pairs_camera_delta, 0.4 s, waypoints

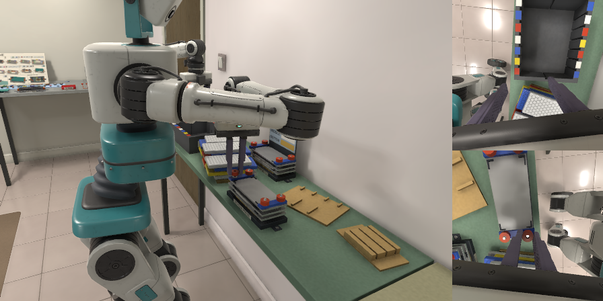R 28 61 942, -3 93 37, -98 5 -20, 24. L -125 -160 1260, -3 93 37, 77 -22 60, 91. Base. Camera 500, 2 -93 -37

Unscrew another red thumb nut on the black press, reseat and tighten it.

R: position x=+6 y=-23 z=-20 rotation rx=+0.0 ry=+0.7 rz=+0.3 grip=-6 | L: position x=+23 y=+25 z=-49 rotation rx=-0.3 ry=+0.3 rz=+0.0 grip=-16 | base forward=+0 left=+0 turn_left=+0.0
